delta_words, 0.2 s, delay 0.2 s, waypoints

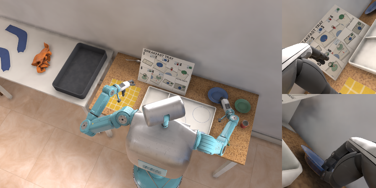R 556 1810 848, -9 78 61, -11 -62 78, 0, tips 16 35 123, 21 49 125, 8 50 124. L -161 1654 885, 18 97 18, -69 26 -67, 96, tips 15 12 123, 21 -106 124, 4 -106 125. Base. Camera 1847, -4 89 45, 100 4 0

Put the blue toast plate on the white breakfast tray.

R left 3 up 70 near 3 ccw 1t504531485i497476486m497489494 L right 0 tipaway 0 B500499500
